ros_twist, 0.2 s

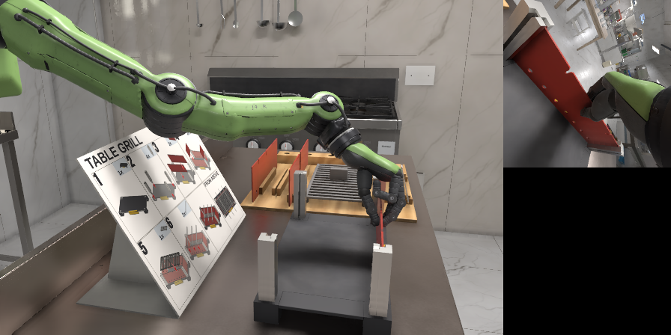R 411 -750 986, -39 -25 -89, 48 -87 3, 0, tips 16 41 124, 24 55 125, 7 54 126, -10 41 58. Base. Camera -304 -1033 1318, 74 60 -30, 63 -78 -2

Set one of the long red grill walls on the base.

twist: {linear: {x: 0.000, y: 0.000, z: 0.000}, angular: {x: 0.00, y: 0.00, z: 0.00}}
gripper: {position: 0.000}
thumb: {thumb_x: -0.010, thumb_y: -0.071, thumb_z: 0.020}
index: {index_x: 0.005, index_y: 0.036, index_z: 0.010}
middle: {middle_x: 0.007, middle_y: 0.041, middle_z: 0.011}
ring: {ring_x: 0.000, ring_y: 0.000, ring_z: 0.000}
cmd_vel: {linear: {x: 0.000, y: 0.000}, angular: {z: 0.00}}
